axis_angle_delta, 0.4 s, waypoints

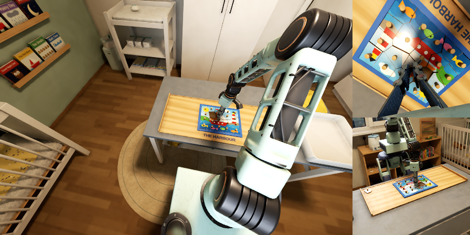R 523 -42 39, 0 0 -100, -82 57 1, 10. Base. Camera -11 149 726, 54 11 -83, 20 -98 0

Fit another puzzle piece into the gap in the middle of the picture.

position: 0.0 0.0 -0.2; gripper: 0.0
base: 0.0 0.0 0.0
